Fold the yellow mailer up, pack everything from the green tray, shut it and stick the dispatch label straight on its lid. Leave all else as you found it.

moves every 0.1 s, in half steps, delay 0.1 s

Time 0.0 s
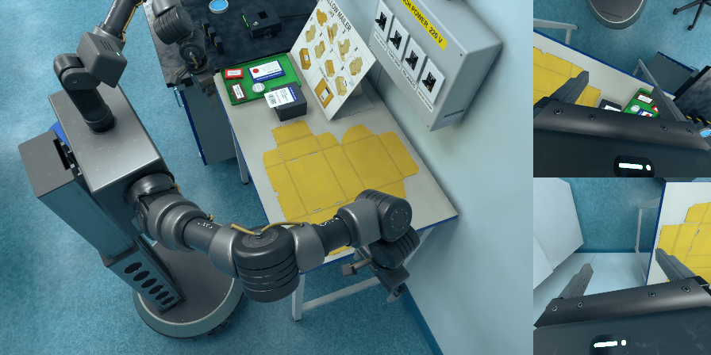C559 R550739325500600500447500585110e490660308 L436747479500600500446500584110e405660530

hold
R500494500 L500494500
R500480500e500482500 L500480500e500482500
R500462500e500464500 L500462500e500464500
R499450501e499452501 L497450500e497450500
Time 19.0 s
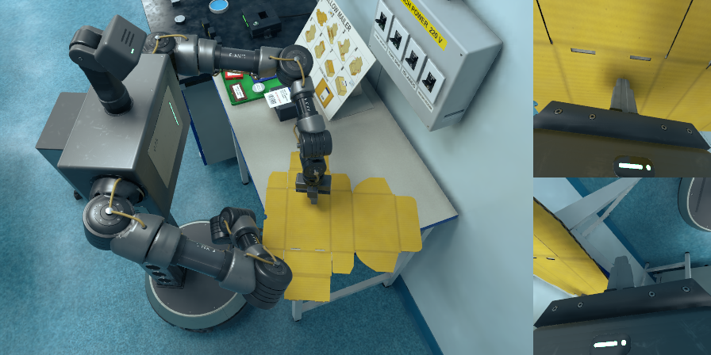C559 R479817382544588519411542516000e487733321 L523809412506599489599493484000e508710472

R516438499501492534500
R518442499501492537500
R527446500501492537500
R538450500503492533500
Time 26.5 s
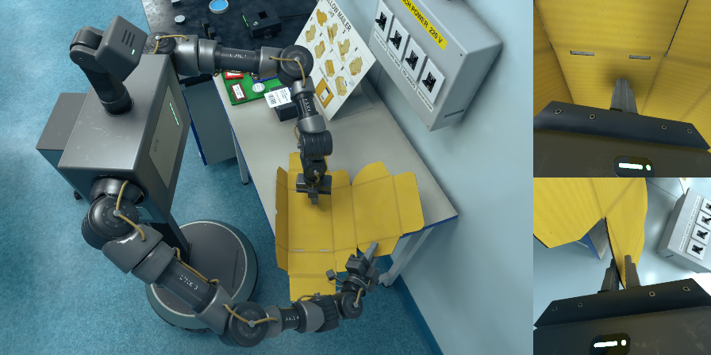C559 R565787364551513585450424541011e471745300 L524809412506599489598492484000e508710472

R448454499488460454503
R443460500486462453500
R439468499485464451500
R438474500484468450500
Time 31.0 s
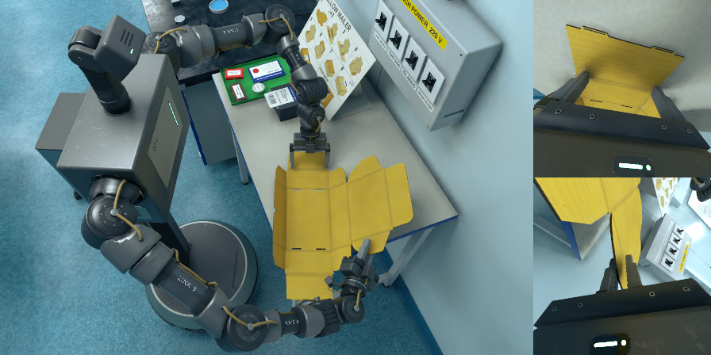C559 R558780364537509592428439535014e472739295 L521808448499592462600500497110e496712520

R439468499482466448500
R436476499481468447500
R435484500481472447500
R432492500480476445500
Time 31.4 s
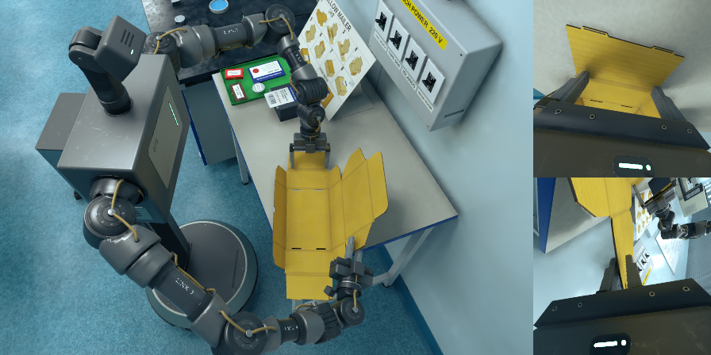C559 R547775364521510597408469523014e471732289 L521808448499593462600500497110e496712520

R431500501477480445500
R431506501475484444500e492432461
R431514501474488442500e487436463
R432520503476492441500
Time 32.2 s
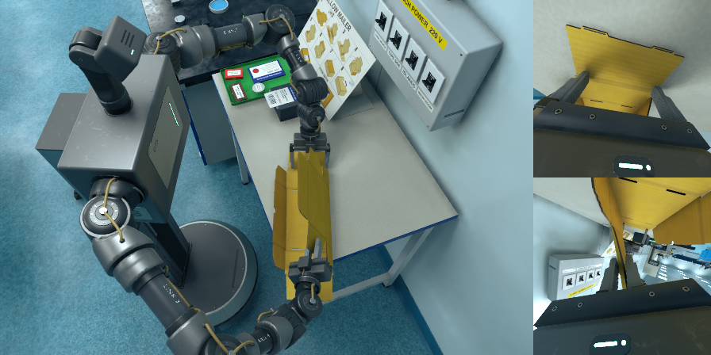C559 R518779364522529593414551504014e462714273 L521808447499593462600500497110e496712520

R465536500490504460500
R473532500493504466500
R486520499497502479500
hold
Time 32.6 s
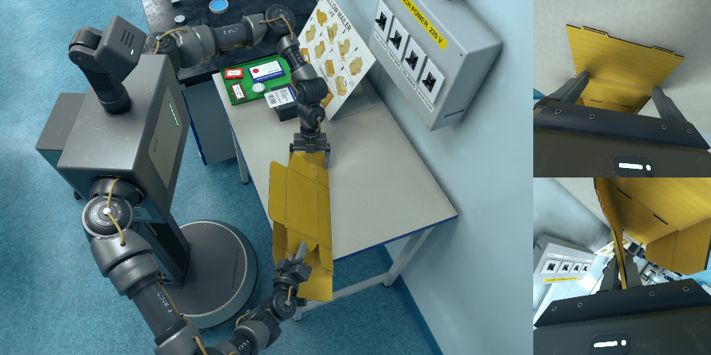C559 R509785364533528590433574502014e455721269 L521808447499593462600500497110e496712520

R504502502
hold
hold
R521488502503498519500
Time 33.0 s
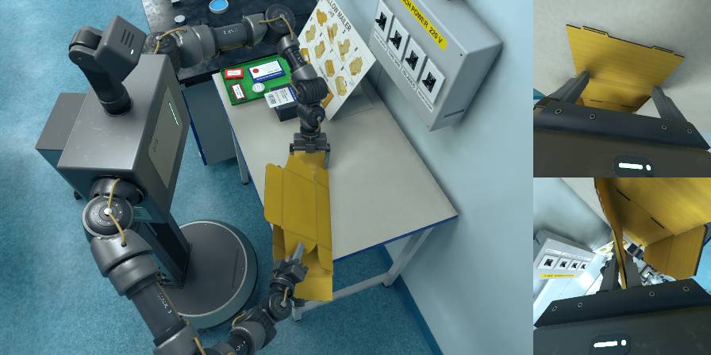C559 R508786364534527590436577502014e454722269 L521808447499593462600500497110e496712520

R540474502507496537500
R558464501511494553500
R564462501514492560500
R569466501517494560500
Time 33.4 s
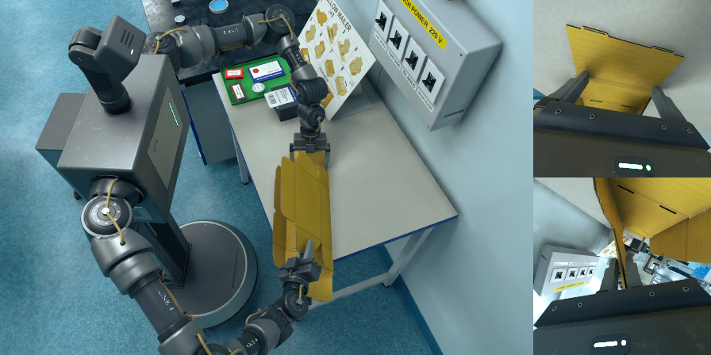C559 R516781364524529593418557504014e458718270 L521808447499593462600500497110e496712520

R572470502520498560500
R574478500523504560500
R576484500526508561500
R577494498524512559500
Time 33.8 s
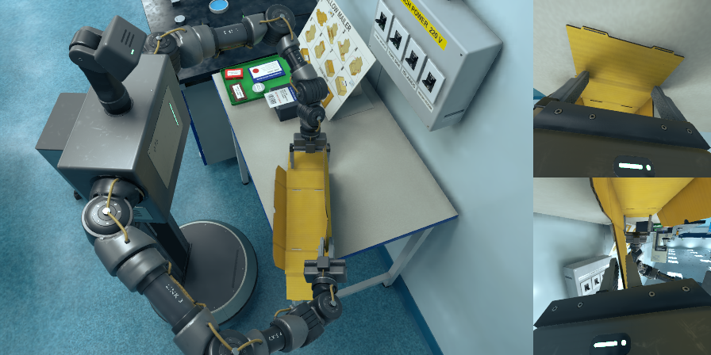C559 R532774364512520597401511510014e467723280 L521808447499593462600500497110e496712520

R577500498525516556500
R574508492523520555500
R567512484520522552500
R548510464514518539500
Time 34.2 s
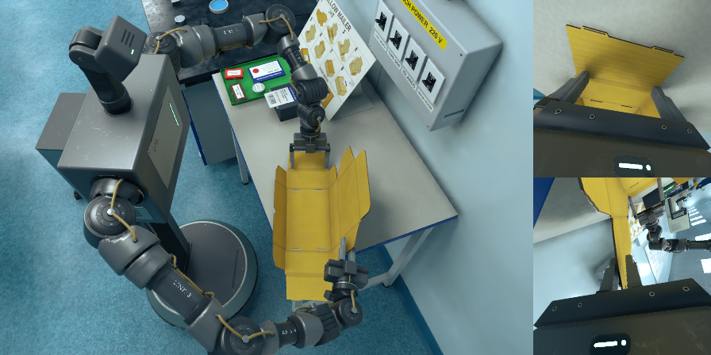C559 R544774363517510598405475519014e470731287 L521808447499593462600500497110e496712520

R524506446506512524500
R510510437495506513500
R505520444484498504500
R511536465466490496500
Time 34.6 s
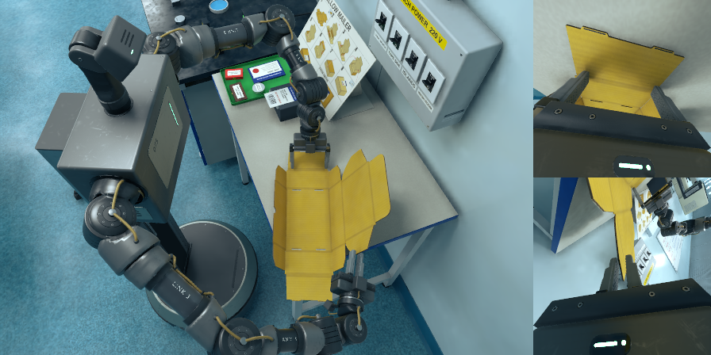C559 R548777350522514597412461526014e469732287 L521808447499593462600500497110e496712520

R516548488452484490500
R520556495443480485500
R519558494443478485500
R519552491444478486500
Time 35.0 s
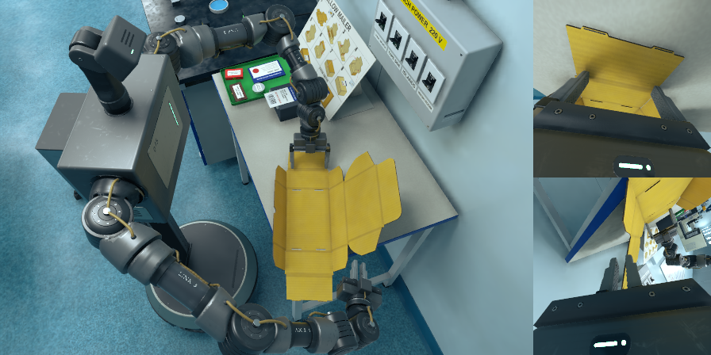C559 R550785348514542590406476525014e477723291 L521808447499593462600500497110e496712520

R519546491451482488500
R516528494469490493500
R507514499487496498500
hold
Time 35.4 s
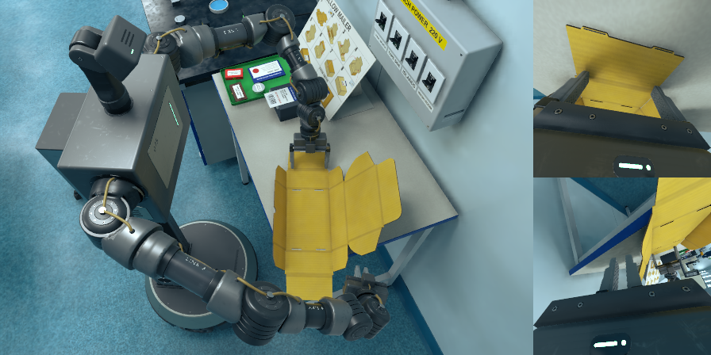C559 R553792347509564576403489520014e484715300 L521808447499592462600500497110e496712520

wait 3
R504504502
R504504502
hold
hold
R498528515490496495486
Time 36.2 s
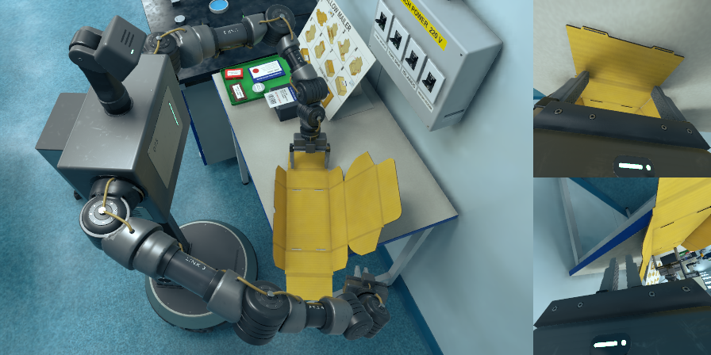C559 R553793347508564576403489520014e485714300 L521808447499593462600500497110e496712520

R493554528481490491500
R486568538475488490500
R483560532476490492500
R468532521483496494500
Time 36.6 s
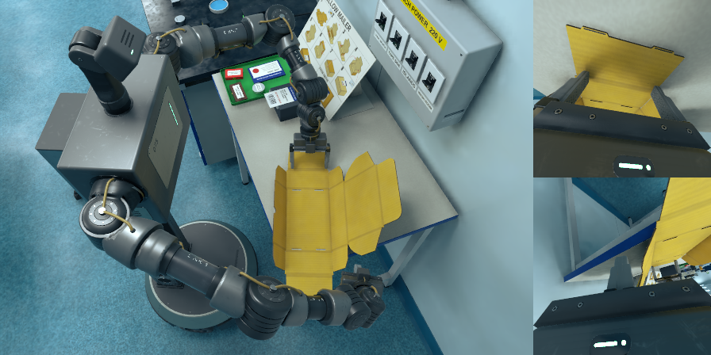C559 R551801352508572569401496516000e487715303 L521808447499593462600500497110e496712520

R457500507492504497500e477478448
R446480501499510499500
R443474506500514500500
R444476519500516500500
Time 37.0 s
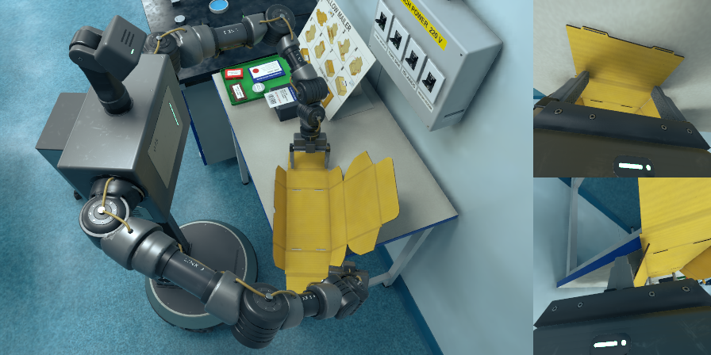C559 R542803355511576563401500517000e483711296 L521808447499592462600500497110e496712520

R449478533500516500500
R456484546501518501500
R465490557501518501500
R479502563500518503500
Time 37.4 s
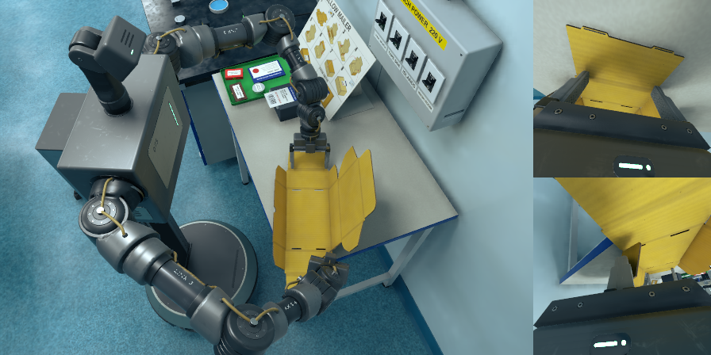C559 R531798360520576561404501529000e477708286 L521808447499593462600500497110e496712520

R493510569500518503500e519516529
R511518568501520501500e524518538
R526522563500522500500
R535528550500520500500
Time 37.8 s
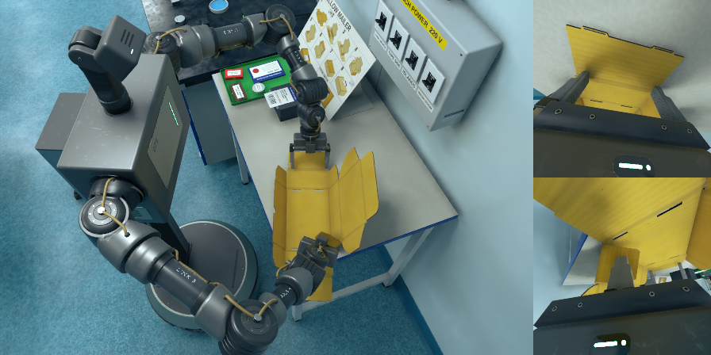C559 R529799373527576558409500542000e480711291 L521808447499593462600500497110e496712520

R537528537500518500500
R526520519
R514508506
hold
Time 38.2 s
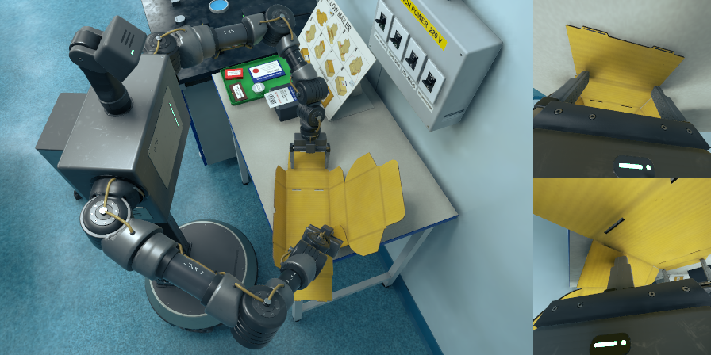C559 R534804381534577555415500553000e483716298 L521808447499593462600500497110e496712520

hold
hold
hold
R506504497
hold
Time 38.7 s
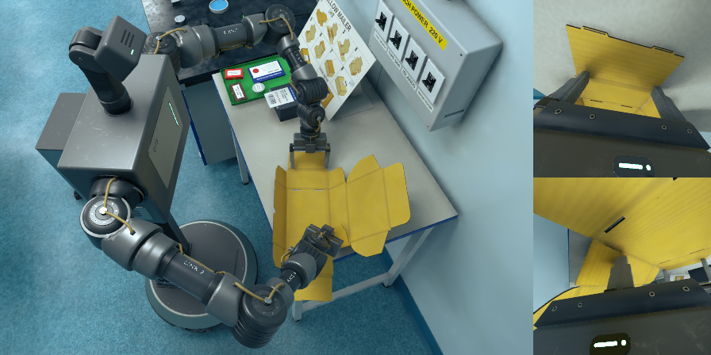C559 R535803381534576555415500553000e483716298 L521808447499592462600500497110e496712520

hold
hold
R509476492500496500500
R511450485499492501500
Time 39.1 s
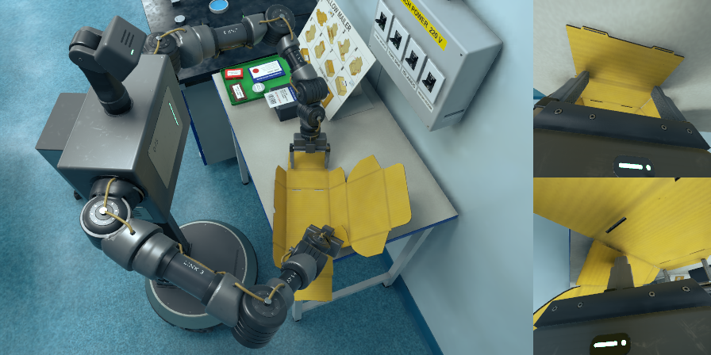C559 R535803381534576555415500552000e483715298 L521808447499592462600500497110e496712520

R501434477499486501500
R479436471497482503500e490440468
R451442461493480504500e481436458
R425450454491478505500e468434448
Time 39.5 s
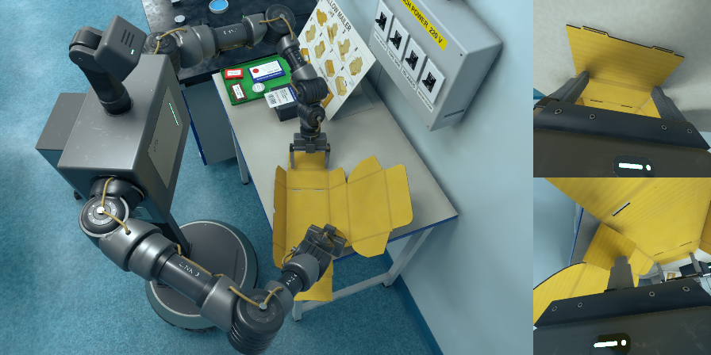C559 R533792376529577557411500545000e482707293 L521808447499592462600500497110e496712520

R407458452488476505500
R400466453486474505500
R394480459486472505500
R388494461483472505500
